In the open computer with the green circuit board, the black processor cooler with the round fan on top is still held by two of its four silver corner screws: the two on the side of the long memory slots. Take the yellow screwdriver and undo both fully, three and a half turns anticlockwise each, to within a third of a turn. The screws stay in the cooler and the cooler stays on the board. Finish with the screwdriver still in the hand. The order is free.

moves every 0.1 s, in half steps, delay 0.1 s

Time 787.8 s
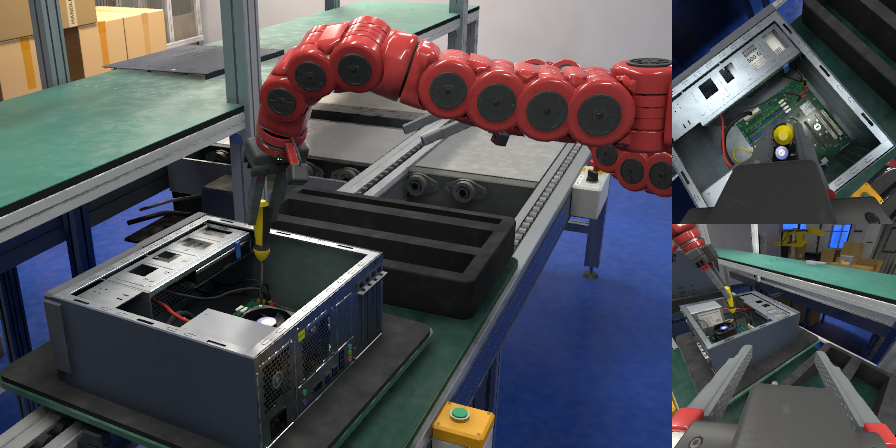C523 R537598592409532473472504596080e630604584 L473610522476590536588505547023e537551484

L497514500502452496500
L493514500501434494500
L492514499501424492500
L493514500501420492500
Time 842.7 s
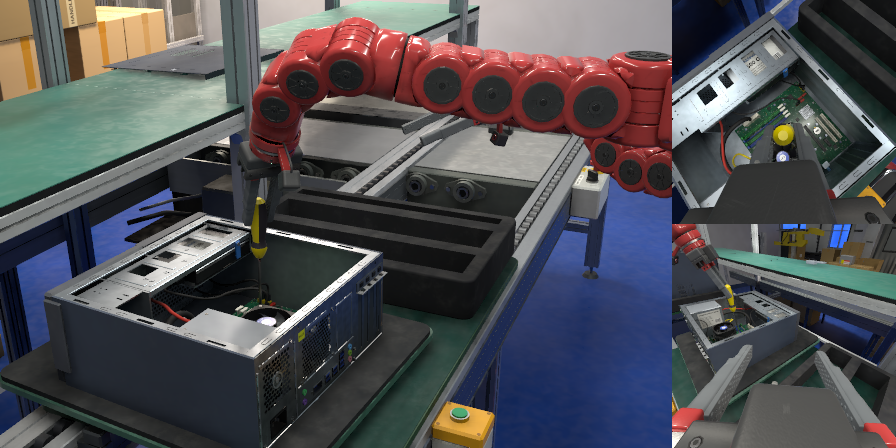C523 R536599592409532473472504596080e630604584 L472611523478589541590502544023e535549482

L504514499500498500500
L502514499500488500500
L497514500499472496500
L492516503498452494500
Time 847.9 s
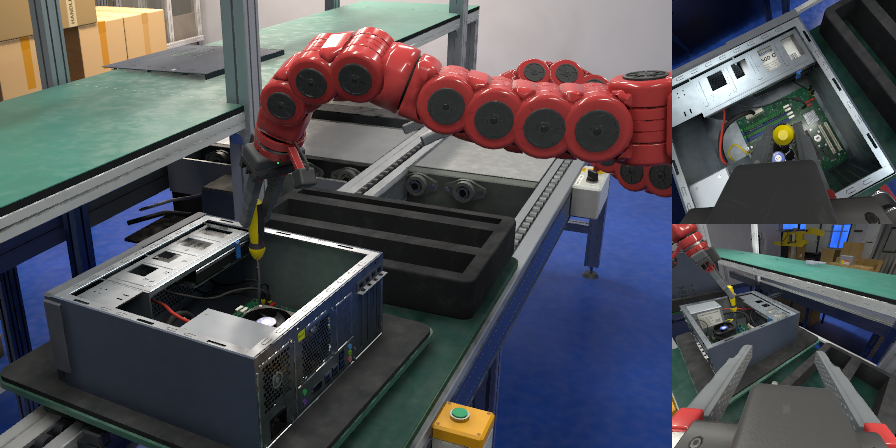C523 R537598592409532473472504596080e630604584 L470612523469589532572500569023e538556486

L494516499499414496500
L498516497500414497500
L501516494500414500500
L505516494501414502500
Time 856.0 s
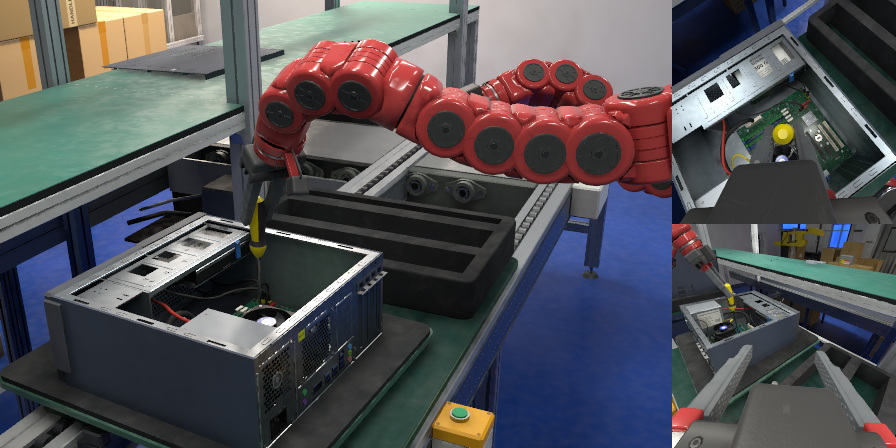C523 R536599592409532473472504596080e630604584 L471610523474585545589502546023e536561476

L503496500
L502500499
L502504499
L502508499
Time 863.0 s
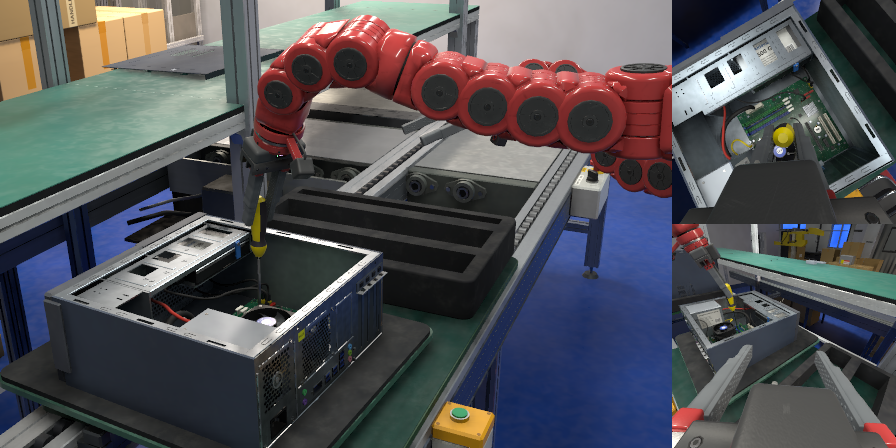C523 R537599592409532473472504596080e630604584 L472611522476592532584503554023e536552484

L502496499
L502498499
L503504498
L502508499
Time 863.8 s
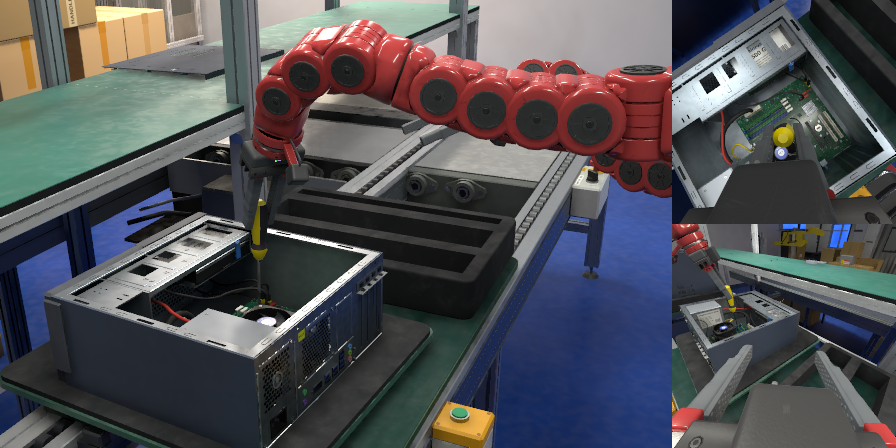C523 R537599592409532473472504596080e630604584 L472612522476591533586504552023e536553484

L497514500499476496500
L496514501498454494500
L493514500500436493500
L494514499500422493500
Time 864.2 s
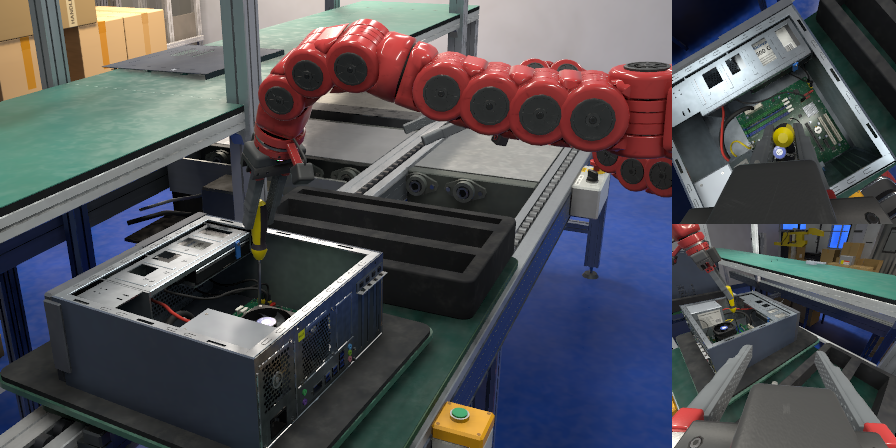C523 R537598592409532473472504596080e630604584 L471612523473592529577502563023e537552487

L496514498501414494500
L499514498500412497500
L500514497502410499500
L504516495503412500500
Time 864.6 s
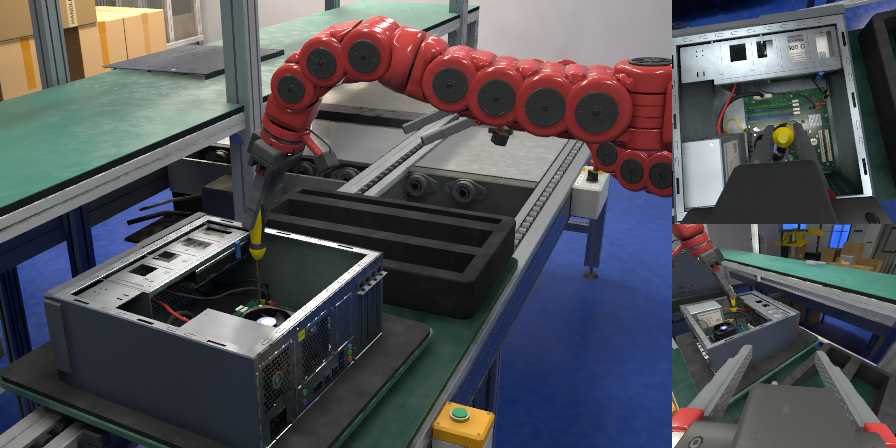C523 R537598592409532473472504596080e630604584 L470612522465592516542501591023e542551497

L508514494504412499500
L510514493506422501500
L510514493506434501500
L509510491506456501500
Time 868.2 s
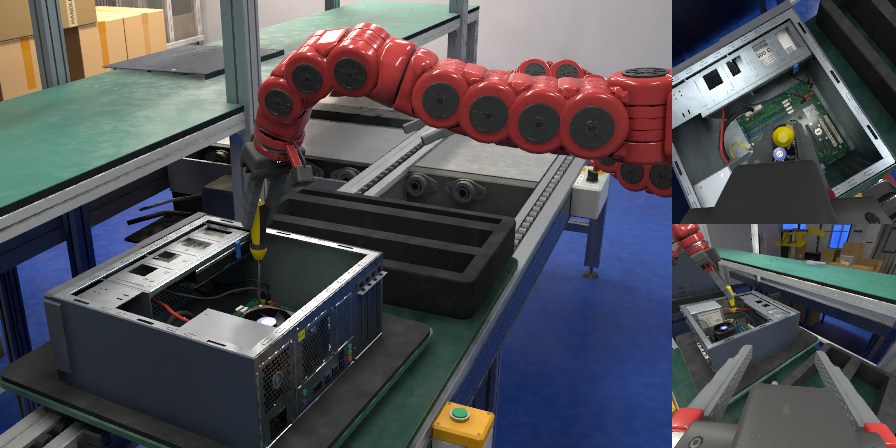C523 R537598592409532473472504596080e630604584 L471612523473591531578502563023e536554485

L493514500500416493500
L496514498499412496500
L499514498500412497500
L502514496502412499500
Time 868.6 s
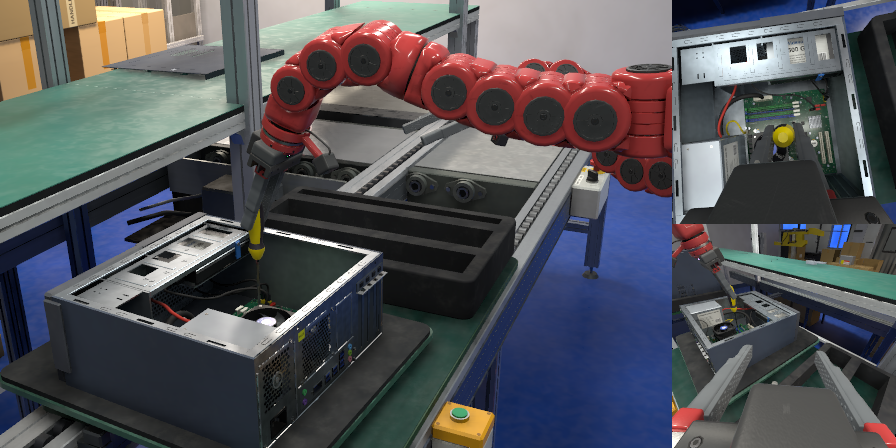C523 R537598592409532473472504596080e630604584 L470612523464592516542500591023e541553494

L505514494503410500500
L510514493504414502500
L511514492505426504500
L510512493504444502500
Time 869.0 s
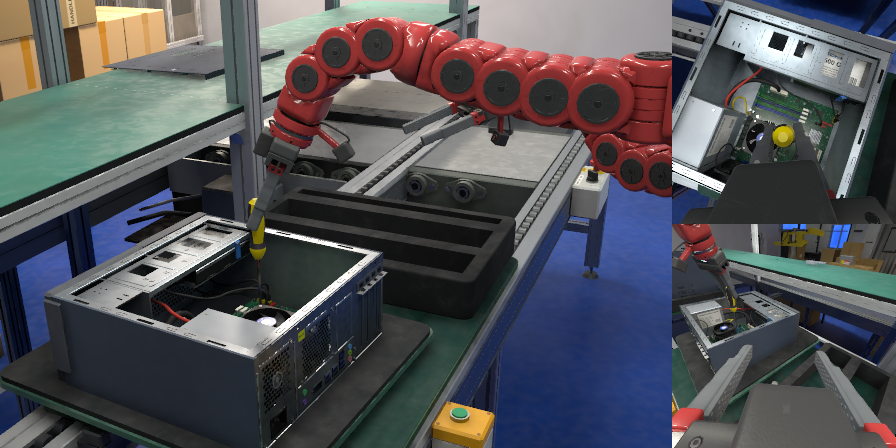C523 R537598592409532473472504596080e630604584 L471612522458591499497500600023e545550504

L505508494506466501500
L504502495503484500500
L504492495503494500500
L505488496
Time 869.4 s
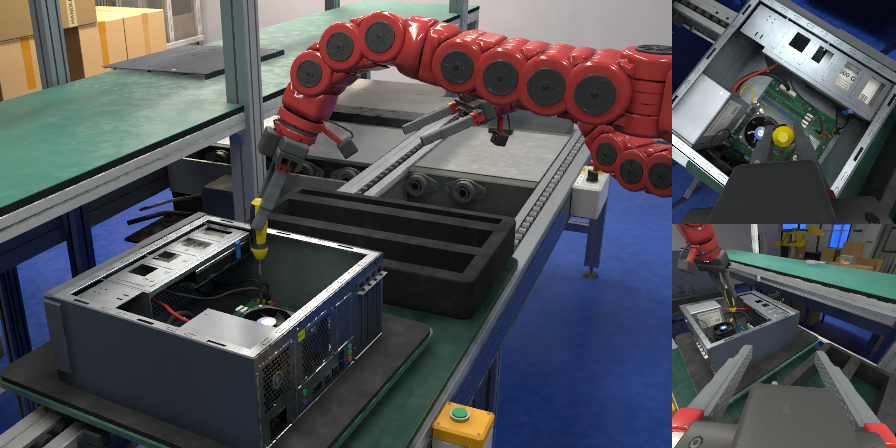C523 R536599592409532473472504596080e630604584 L471612522458591494482498598023e546549506

L503486498
hold
L505492496501500502500
hold
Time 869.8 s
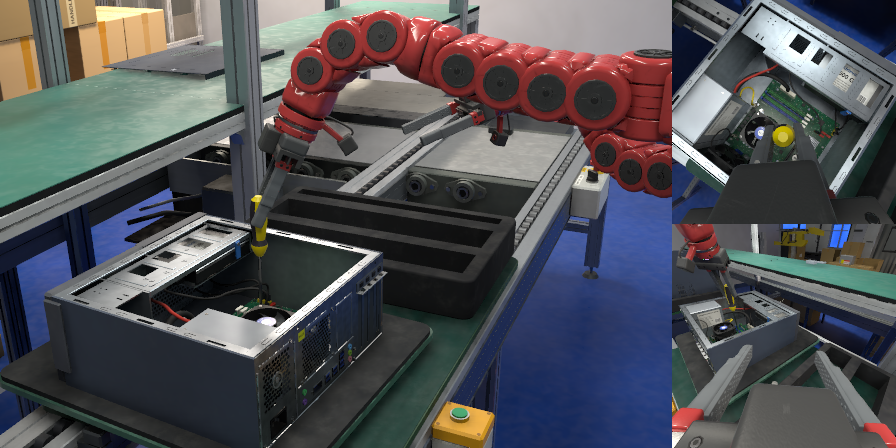C523 R537599592409532473472504596080e630604584 L471611522458590494482498598023e546549506

hold
hold
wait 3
L503500498
hold
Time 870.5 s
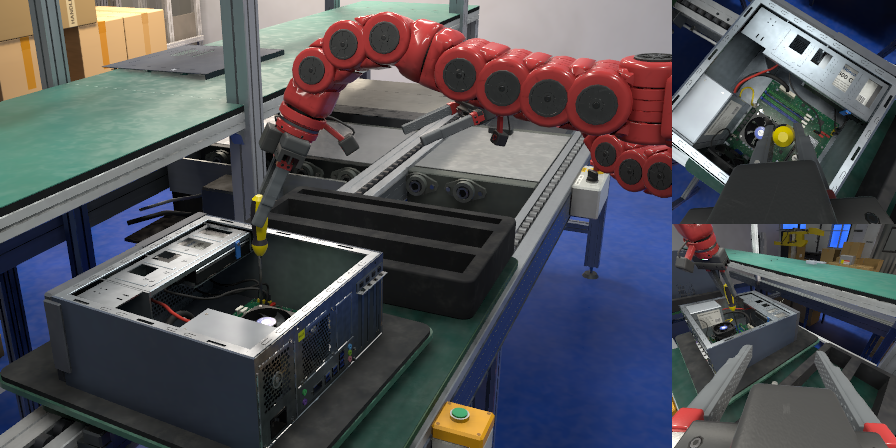C523 R537599592409532473472504596080e630604584 L471611522457590495482497598023e547551506

hold
hold
L496496501498522497500
L491496504495548496500
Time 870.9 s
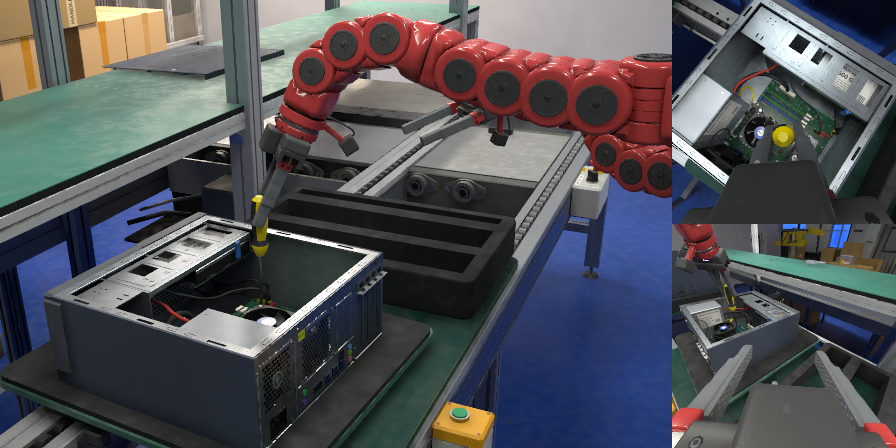C523 R537599592409532473472504596080e630604584 L471611522457590495484498599023e547551506

L486496505495586494500
L489496505496614495500e460504428
L497496502499634498500e450516405
L506494501502640503500
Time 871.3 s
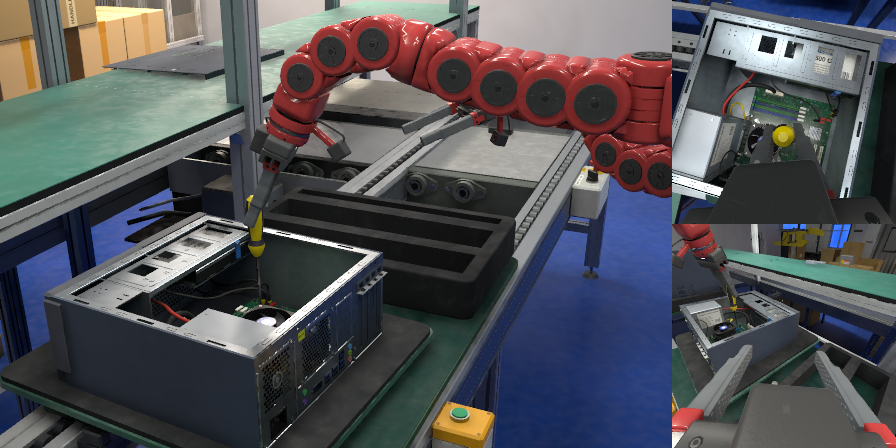C523 R537599592409532473472504596080e630604584 L469611523463592514536501593023e542551496

L512496496504624505500
L512496496505600506500
L512494496504562505500
L510496497502532503500
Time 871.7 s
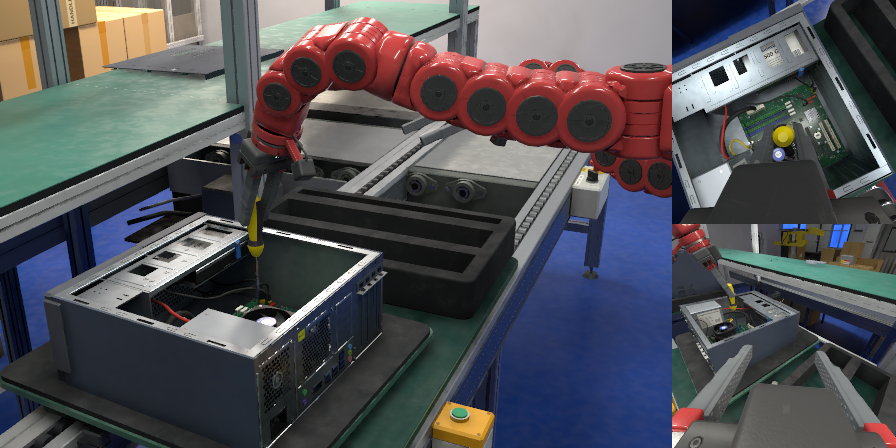C523 R536599592409532473472504596080e630604584 L470611523475591534583501556023e535551483

hold
hold
L503502498
L503506498
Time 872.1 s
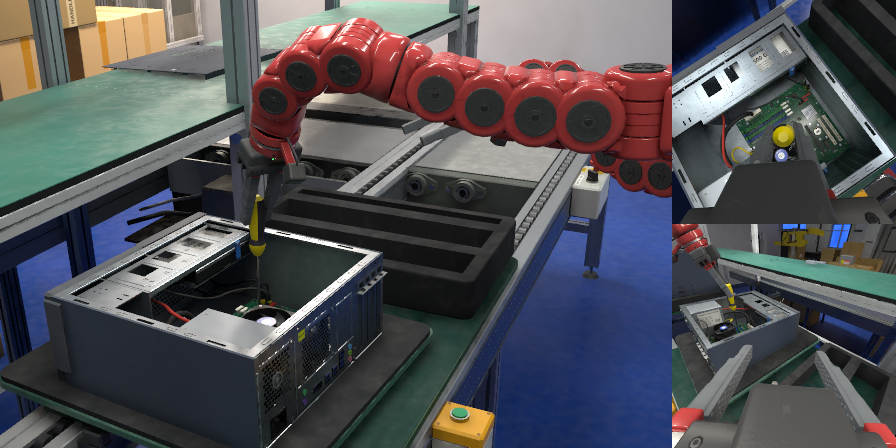C523 R536599592409532473472504596080e630604584 L471611523476590536585502552023e535551482

L503510498
L502512499
L502514499
L502516499500498500500
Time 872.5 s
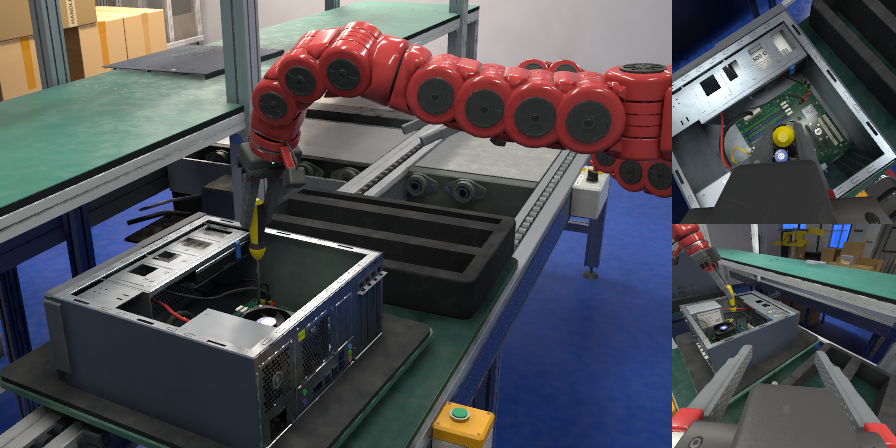C523 R537598592409532473472504596080e630604584 L471612523476590536585502552023e534552482

L500516500499488498500
L496516501499472496500
L491516501498450494500
L491516501498430494500
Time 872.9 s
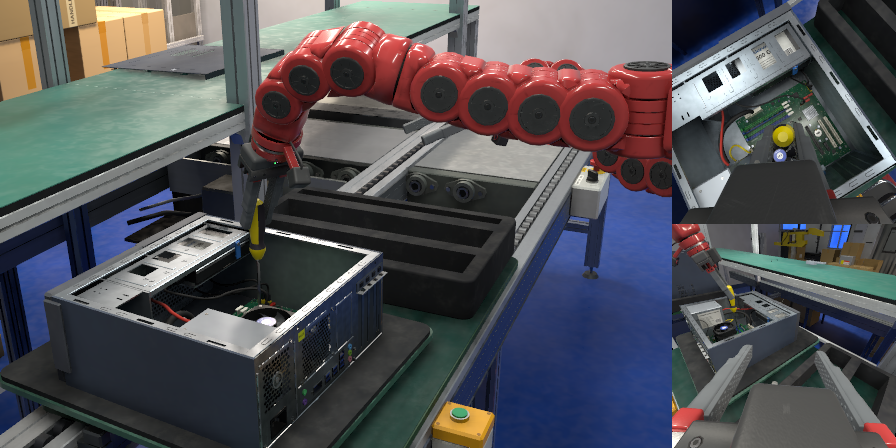C523 R537598592409532473472504596080e630604584 L470612523473591533579501562023e535551484

L494516502498418494500
L496516498498412497500
L499516498499412498500
L502516496500412500500
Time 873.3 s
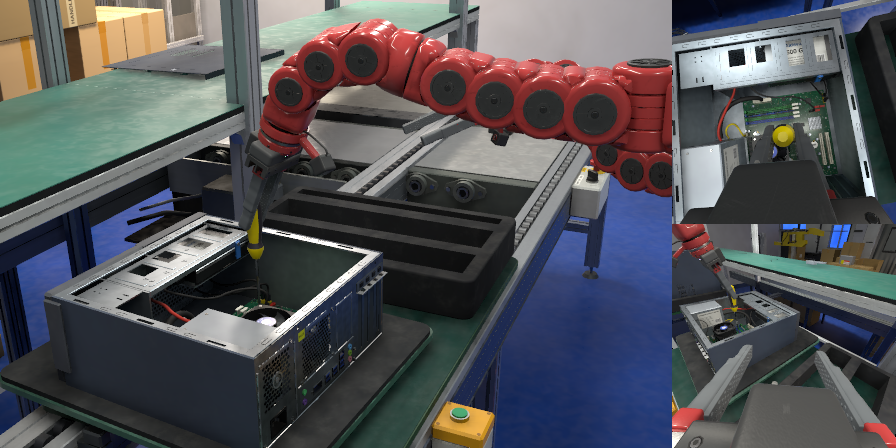C523 R537598592409532473472504596080e630604584 L469612523464592517544500590023e541551495

L505516494501412502500
L509516491502414503500
L511516492504426502500
L511514492504440502500
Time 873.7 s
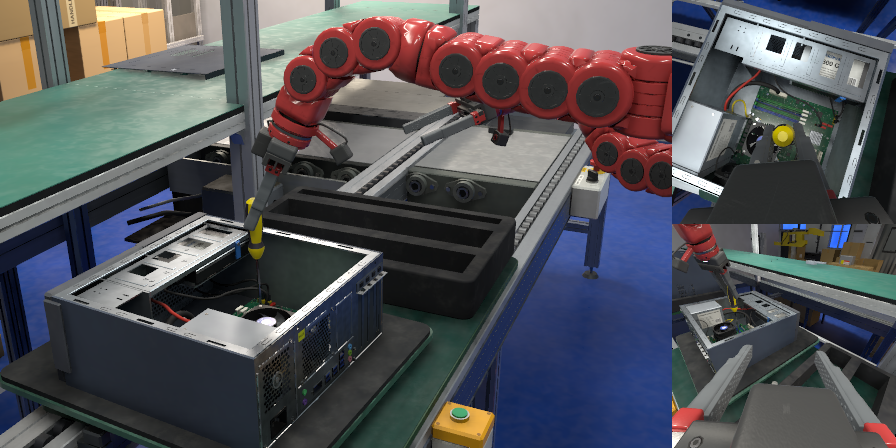C523 R537599592409532473472504596080e630604584 L470612523457590499499500600023e545549504

L508508494504462502500
L506502495
L505494496503492500500
L505488496
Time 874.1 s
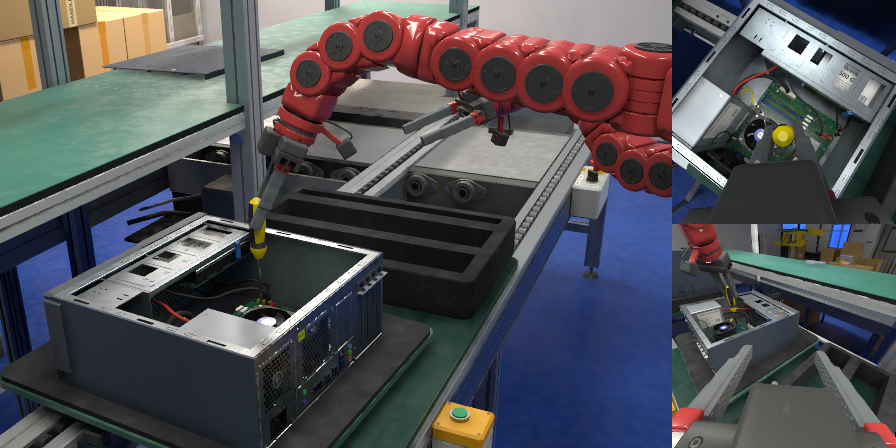C523 R536599592409532473472504596080e630604584 L470612522457590493483499599023e545548506

L505486496501498502500
hold
L505492496500500503500
hold
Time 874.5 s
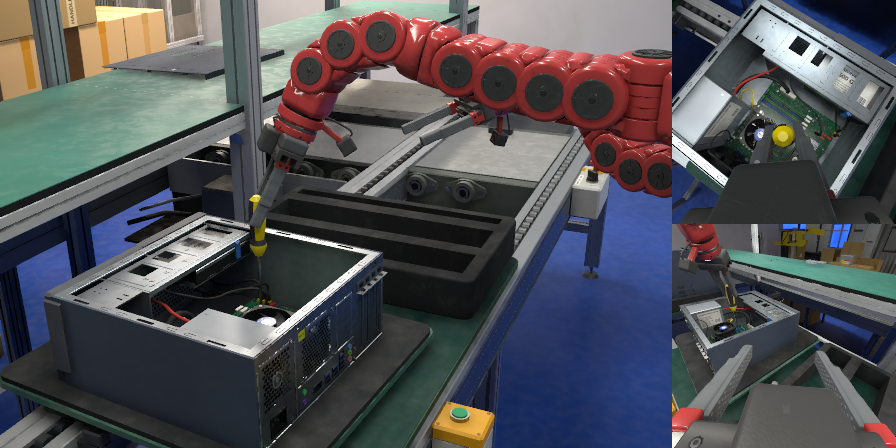C523 R537599592409532473472504596080e630604584 L470611522457590493482499598023e546550506

hold
hold
L500498497501518502500
L500496497500540503500
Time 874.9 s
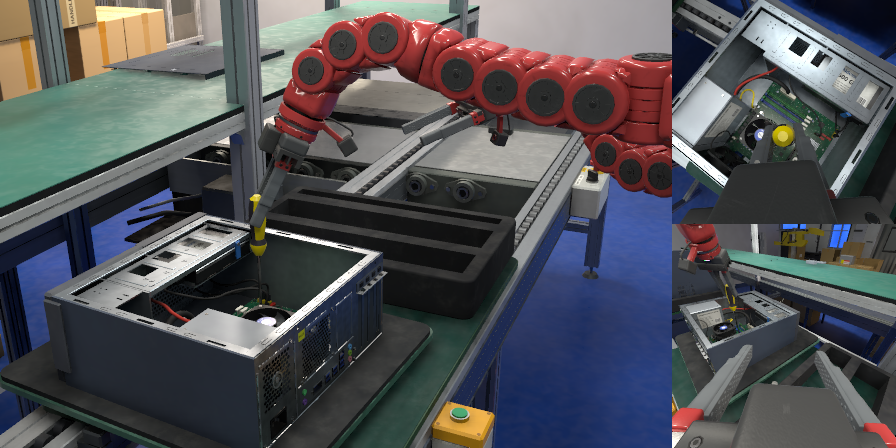C523 R536599592409532473472504596080e630604584 L470611522456590494484499599023e547551506

L497498500498572501500
L495496504497596500500
L497500502496612498500
L501496504500620500500
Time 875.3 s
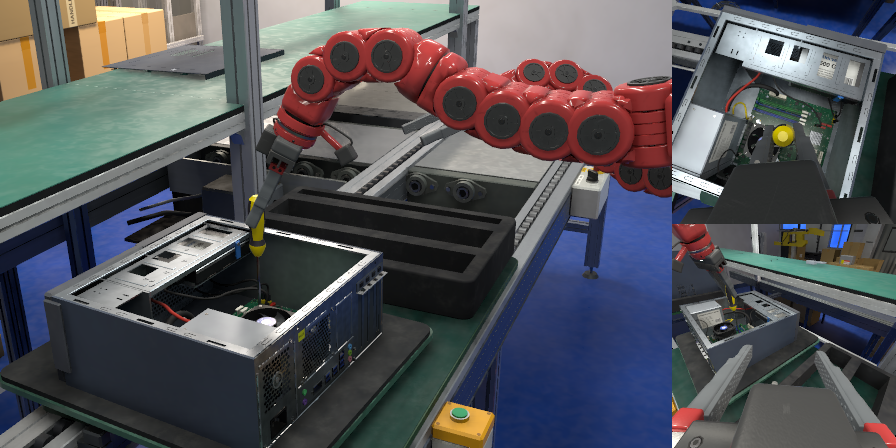C523 R536599592409532473472504596080e630604584 L470611523458590512528500596023e544560496

L508496501501622504500
L515496497503620508500
L518498494503604510500
L518498494503582508500
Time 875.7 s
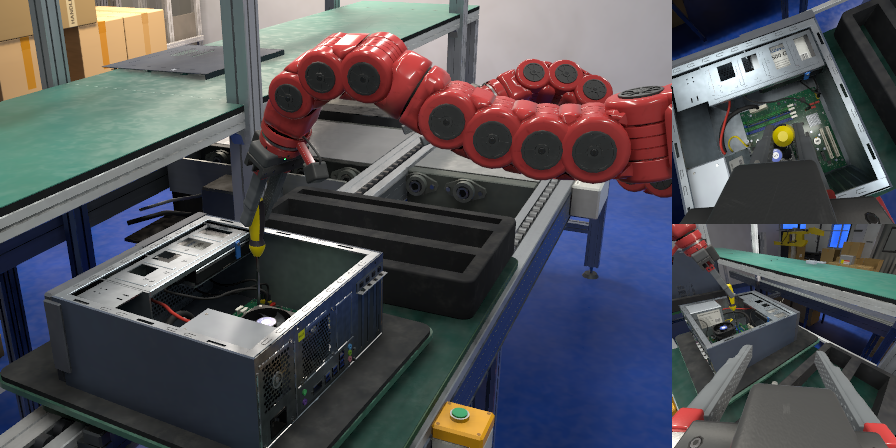C523 R537599592409532473472504596080e630604584 L471611523471589536580502560023e537560481

L514496495502552506500
hold
hold
hold
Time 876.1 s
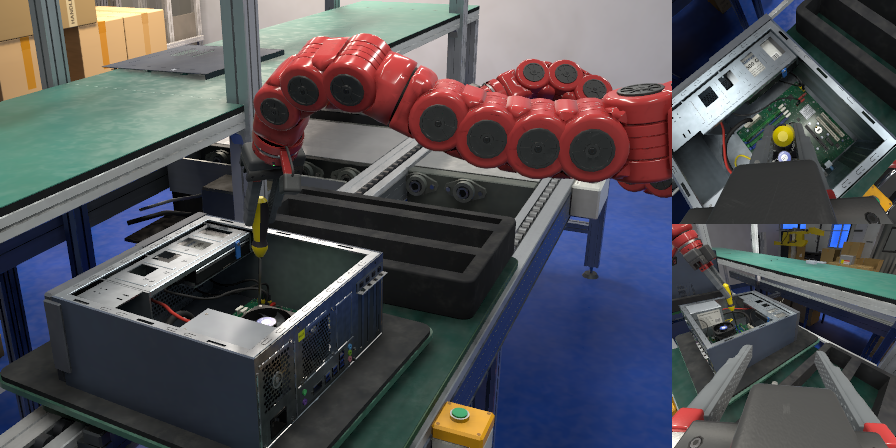C523 R536599592409532473472504596080e630604584 L472611522477588542591504540023e535558476

L503502500
L502506499
L502510499
L502510499
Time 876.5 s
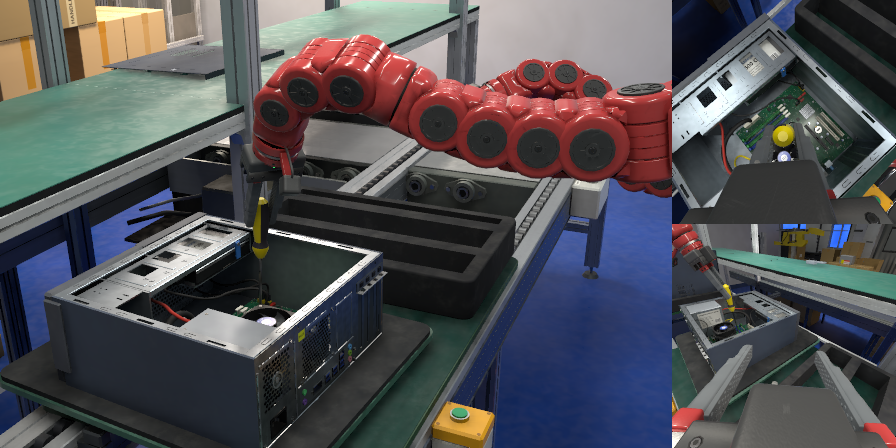C523 R536599592409532473472504596080e630604584 L473612522477588542591504540023e535559476

L502512499
L500514500500498500500
L496516501500486497500
L492514503499470496500
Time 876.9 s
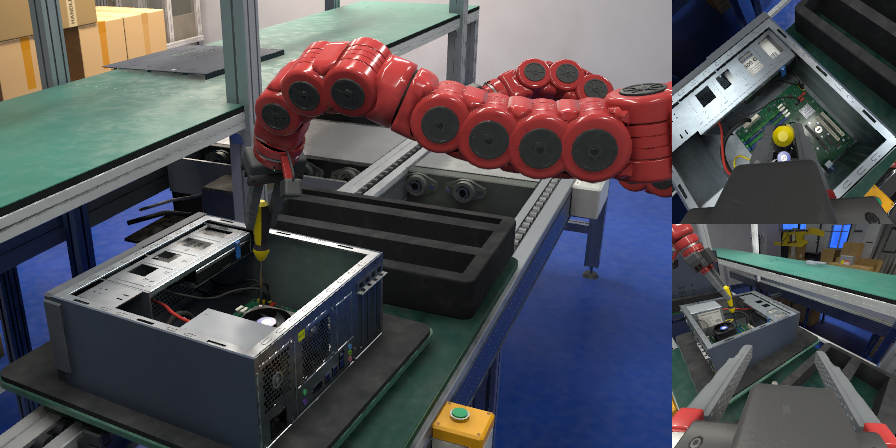C523 R537598592409532473472504596080e630604584 L473612522477588542591504541023e535559477

L488516504500448493500
L486516505499430491500
L487516502500418493500
L488516501500412493500
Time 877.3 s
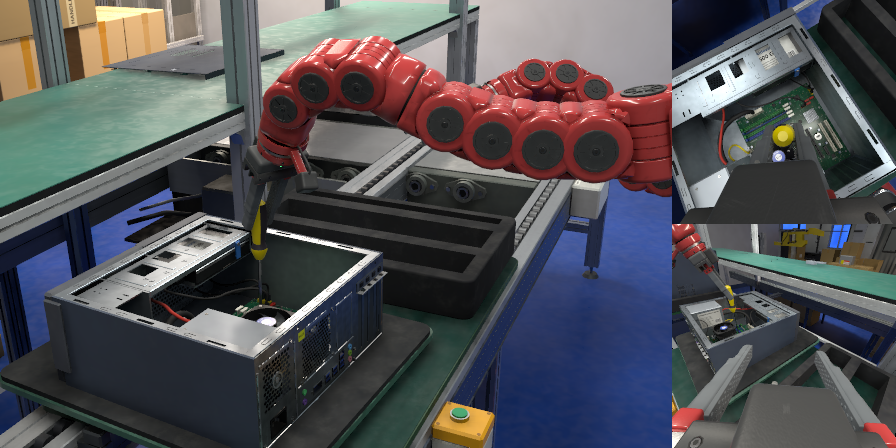C523 R537598592409532473472504596080e630604584 L471612523468589533573501568023e538561483

L492516499499410496500
L495516496500410497500
L499516496503410500500
L502514493504410502500
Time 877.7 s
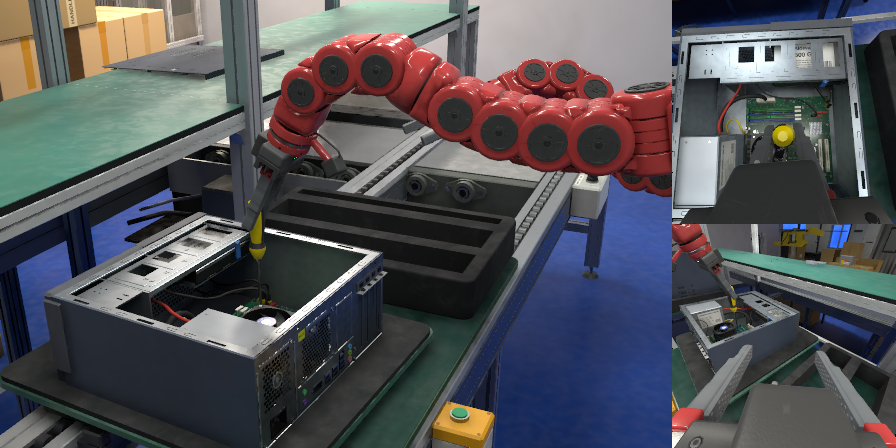C523 R537598592409532473472504596080e630604584 L470612523458590514533500594023e543561494

L507514492505410504500
L510514490506412505500
L513516491506424505500
L511514492506438505500
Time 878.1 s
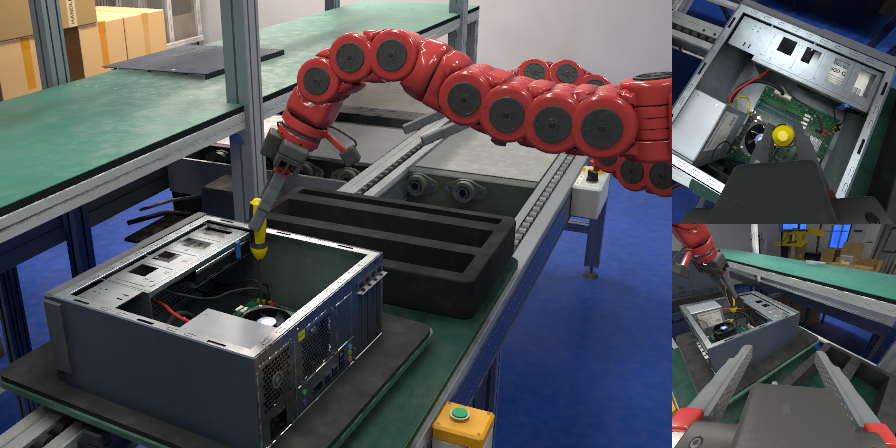C523 R537598592409532473472504596080e630604584 L471612522452588495486498599023e549558505

L507510492505462504500
L505502494
L504496495501492502500
L502488496
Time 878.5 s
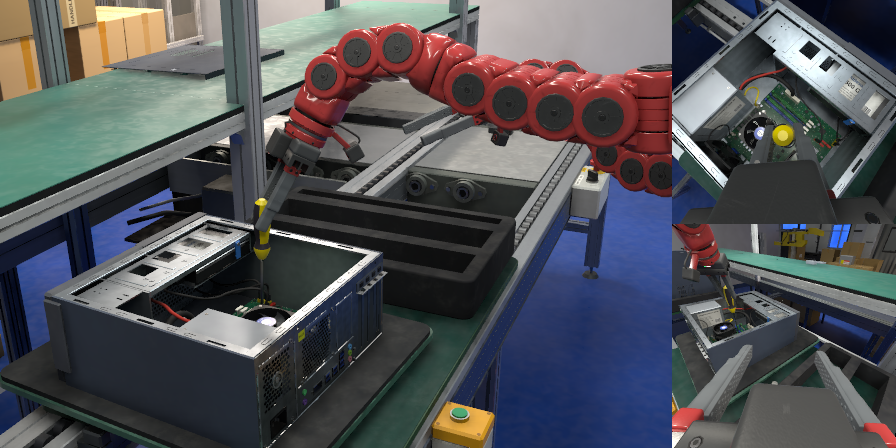C523 R536599592409532473472504596080e630604584 L472612521452587489470496595023e550557509

hold
hold
hold
hold
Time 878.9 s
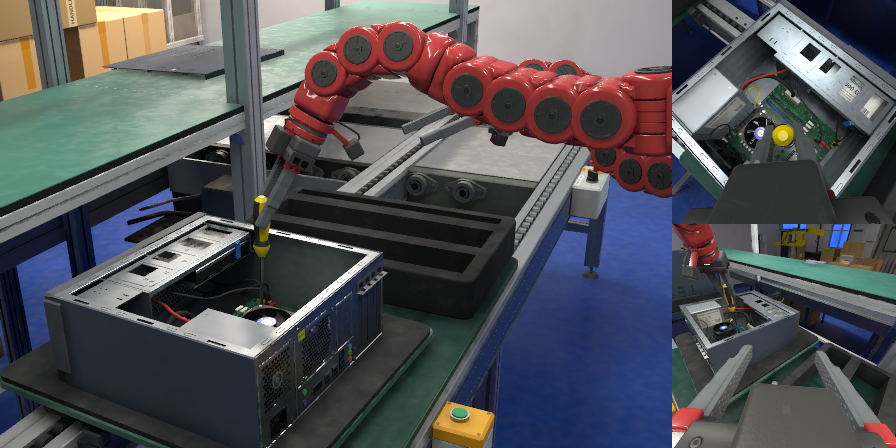C523 R537599592409532473472504596080e630604584 L472611521452587488470496595023e551557509

hold
hold
L502496496
L502494496
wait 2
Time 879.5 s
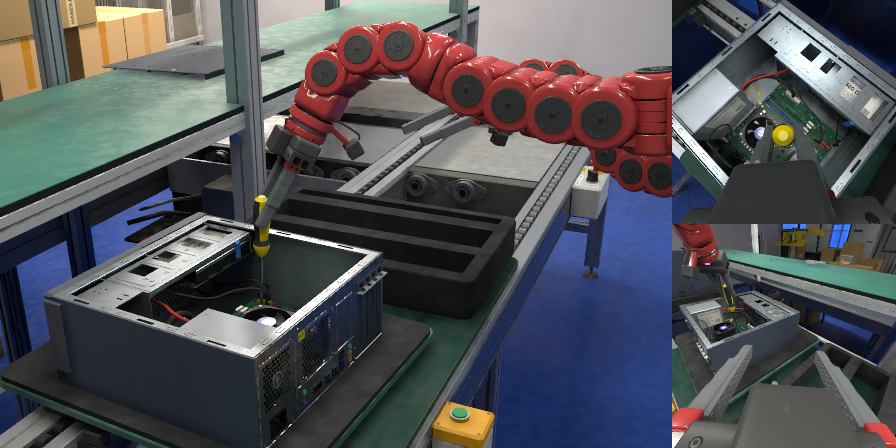C523 R537599592409532473472504596080e630604584 L472611521452587488470496595023e551557509

hold
L497496500498520501500
L494496502496544501500
L488496504493578498500
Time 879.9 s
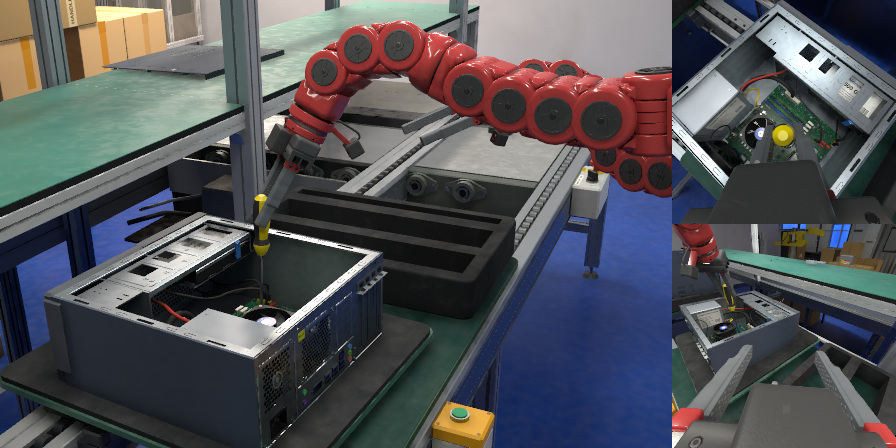C523 R537599592409532473472504596080e630604584 L471611522451586491477497597023e551559507

L488498507494604495500
L488496507496622495500
L495498504498632497500
L504494502500634503500
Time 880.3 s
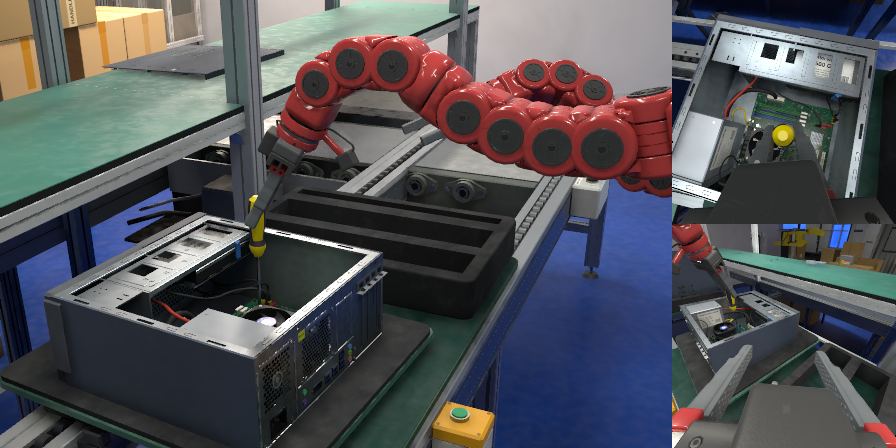C523 R536599592409532473472504596080e630604584 L470611523456588517536500593023e544564492

L514494499501632509500
L520494497503614510500
L518492494504592509500
L515492497503558508500
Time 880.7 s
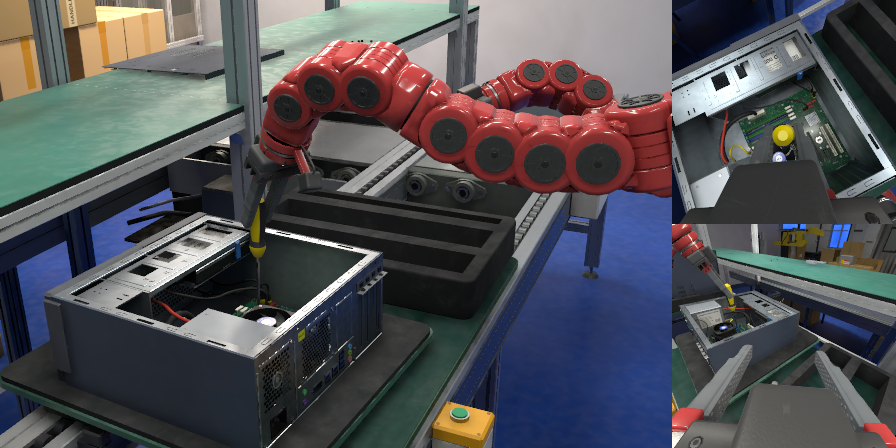C523 R536599592409532473472504596080e630604584 L472611523471586541585503552023e537563478

hold
hold
hold
L502502499
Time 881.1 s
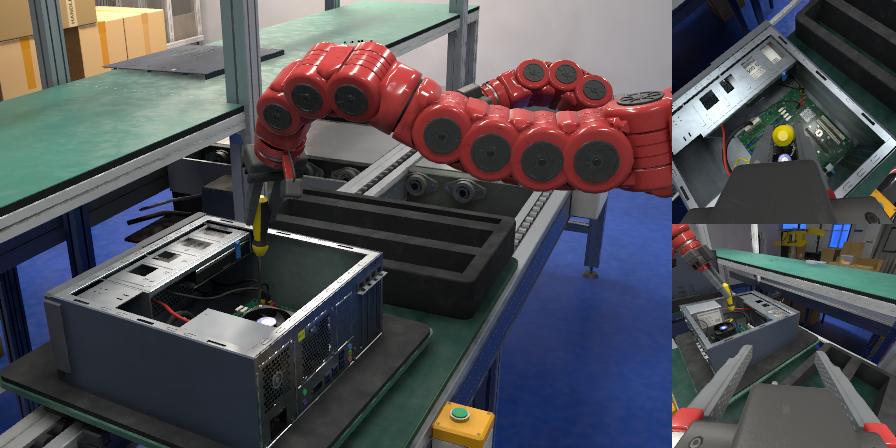C523 R536599592409532473472504596080e630604584 L473611522475586545591505540023e536562475

L500506497
L500510497
L500510497500500500500
L502512499
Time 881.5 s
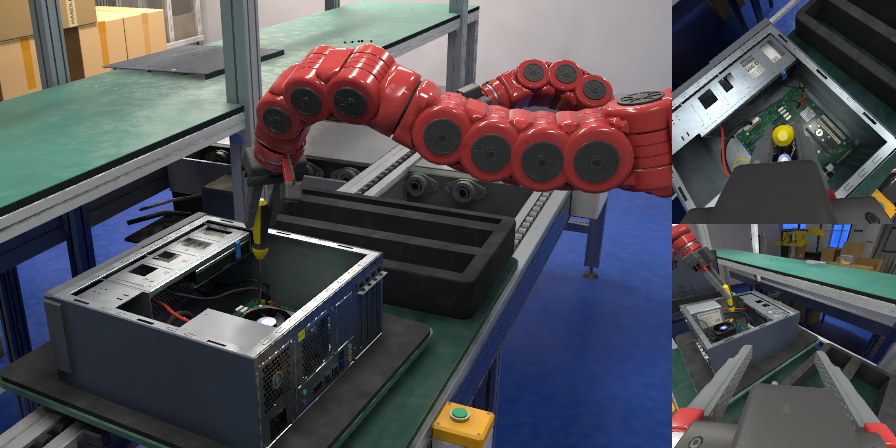C523 R536599592409532473472504596080e630604584 L472612522476586545591504541023e535562475

L500512500500498500500
L498512501500486497500
L494512502499472496500
L490512503500448493500
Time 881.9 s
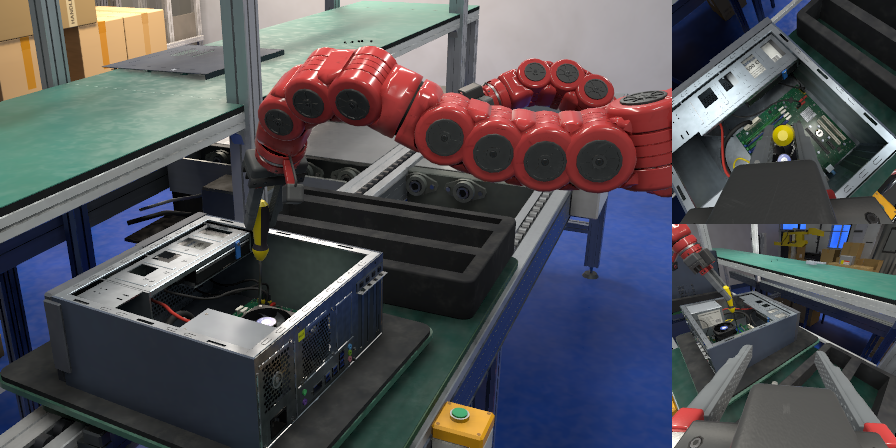C523 R537598592409532473472504596080e630604584 L472612522474586544589504545023e536563476

L485512503499430491500
L487512502499418491500
L488512504500412493500
L490512500501410494500
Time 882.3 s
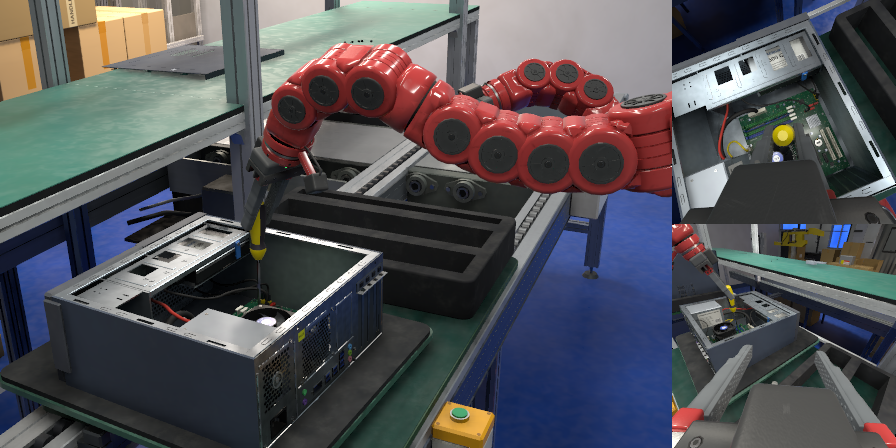C523 R537598592409532473472504596080e630604584 L470612523463588531565501576023e540565484

L494512499500410497500
L499512496503410500500
L504512495504410502500
L507512492506410505500
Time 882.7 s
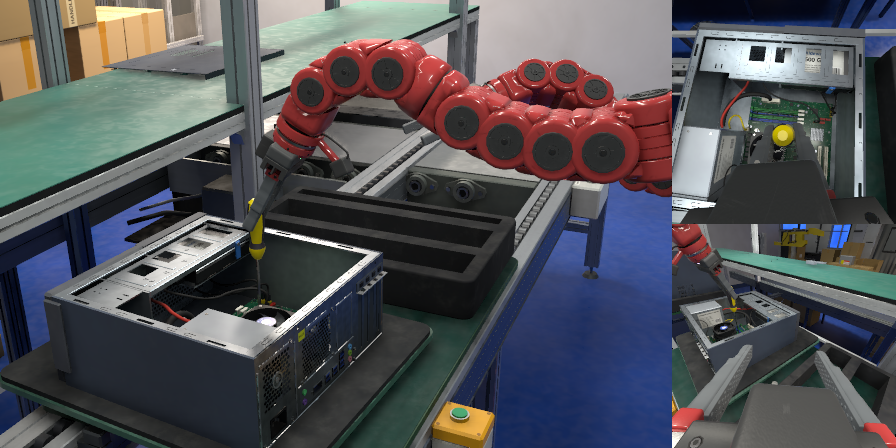C523 R537598592409532473472504596080e630604584 L470612522453588510521500598023e546564496

L509512491508412507500
L511512492508424507500
L511512492506440505500
L508508494505462504500
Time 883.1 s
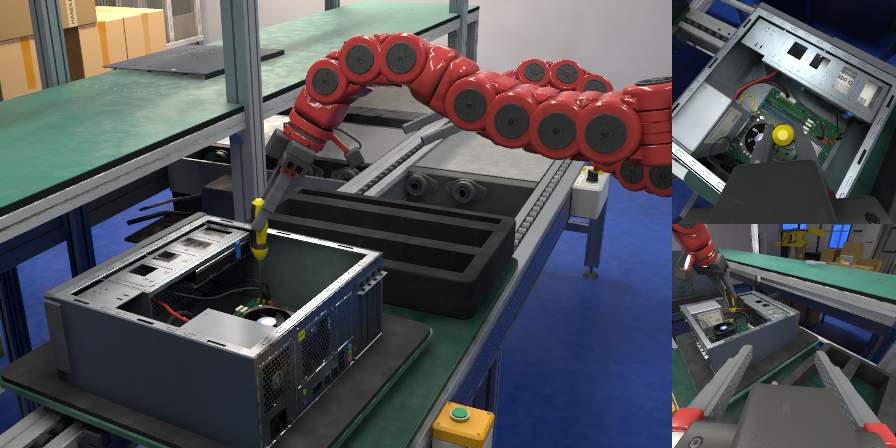C523 R537598592409532473472504596080e630604584 L471612521449585491478497598023e551561507

L505500496504480502500
L503494498501492502500
L502486499
L502486499500500503500
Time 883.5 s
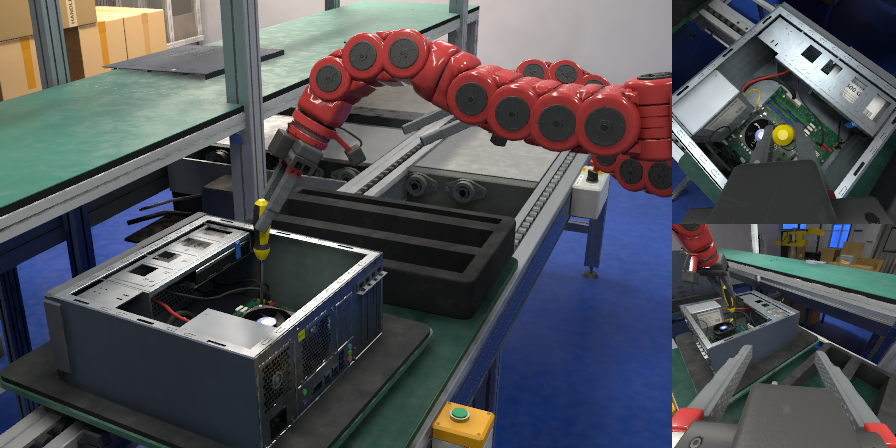C523 R536599592409532473472504596080e630604584 L472612521449585487470496595023e552560509

hold
hold
hold
hold
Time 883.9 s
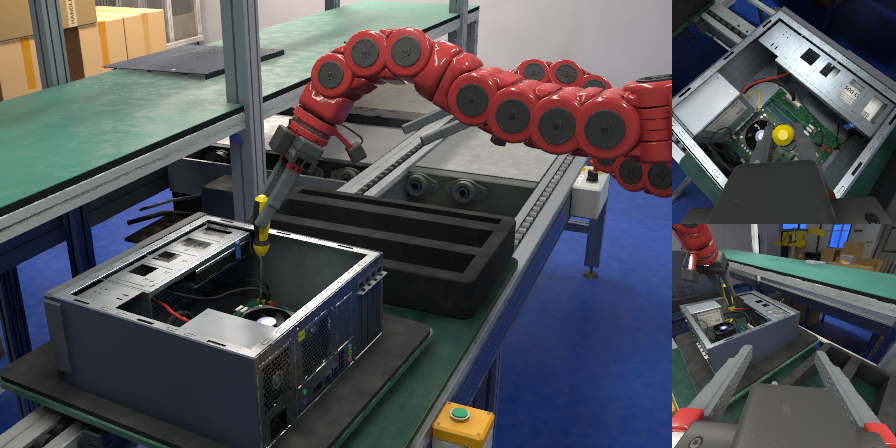C523 R537599592409532473472504596080e630604584 L472611521448584487470496595023e552561509

hold
hold
L503496498
hold
L502498499
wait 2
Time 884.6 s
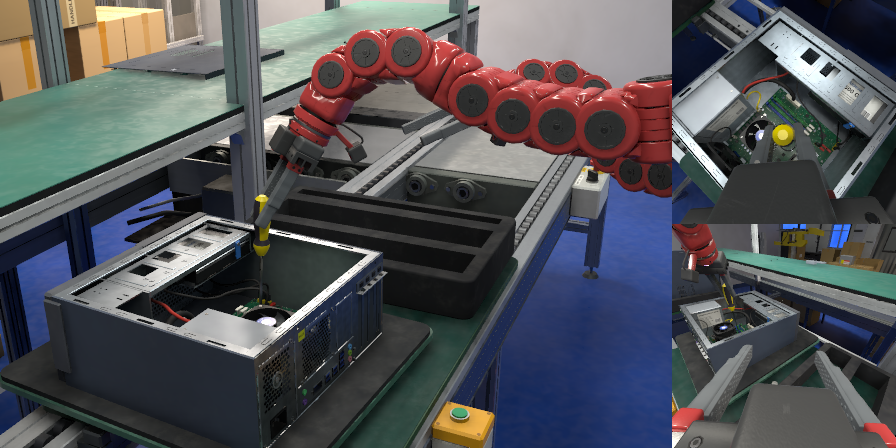C523 R537599592409532473472504596080e630604584 L472611521448584487470496595023e552560509

hold
hold
L497490500500516500500
L491482501499532498500
L485472496497554500500
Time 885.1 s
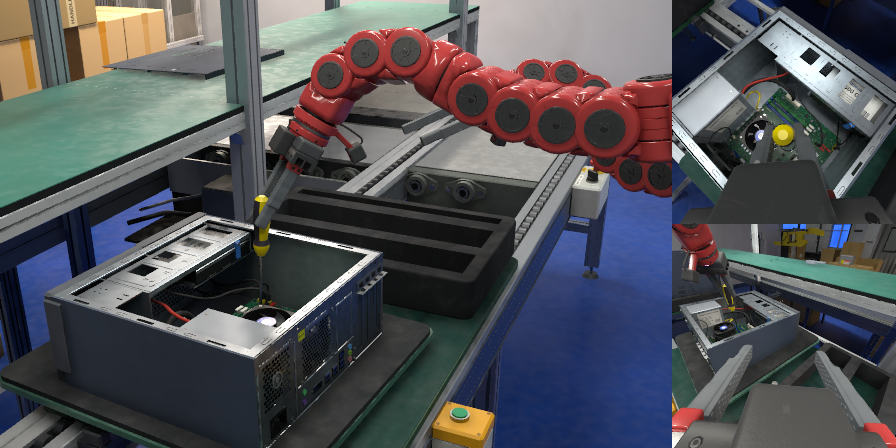C523 R537599592409532473472504596080e630604584 L472610521448584489473496596023e552561507

L480464490497568500500
L476464473496576501500
L469466461497576502500
L468476446497572502500
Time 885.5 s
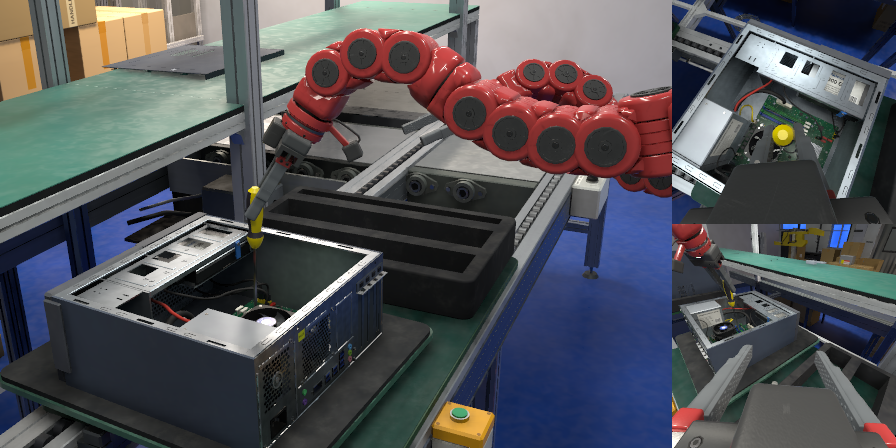C523 R537599592409532473472504596080e630604584 L468606520447585506509499600023e547563495

L468484439498564501500
L473492443498552501500
L481496450498540501500
L488496464498528501500
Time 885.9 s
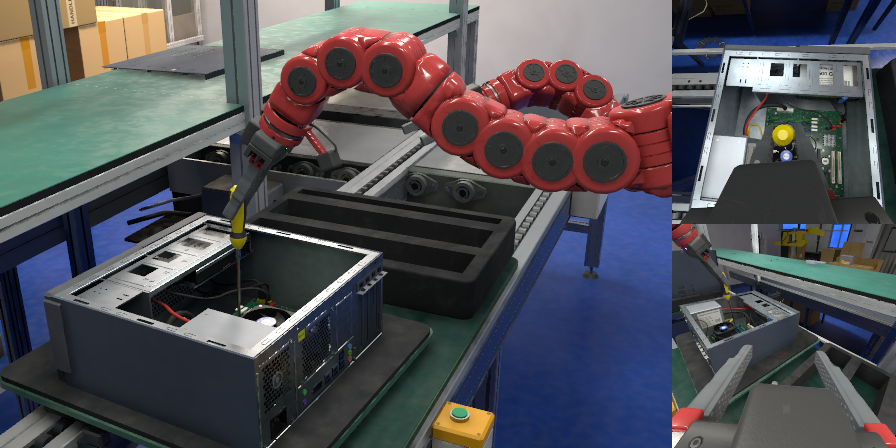C523 R536599592409532473472504596080e630604584 L463604511452585522542500591023e540563480

L498496474498520501500
L511496482499512498500
L521498485496506495500
L522498486494500492500
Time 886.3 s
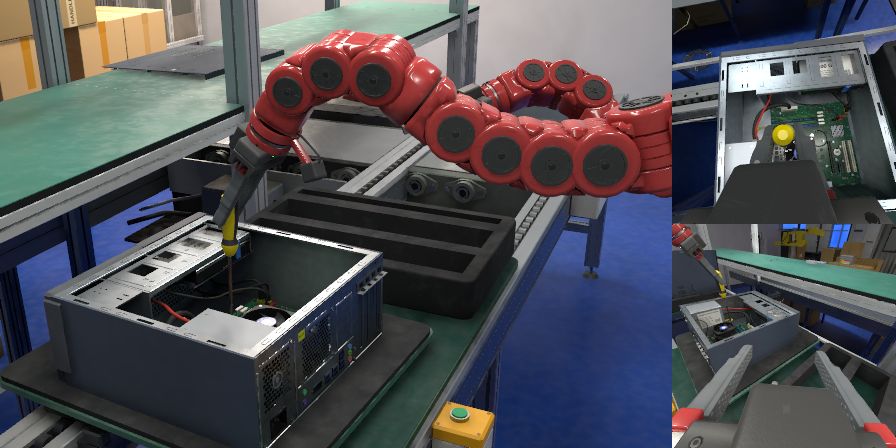C523 R536599592409532473472504596080e630604584 L463604507454585527552501586023e539563475

L519502489491498487500
L513502491492498486500
hold
L499498498
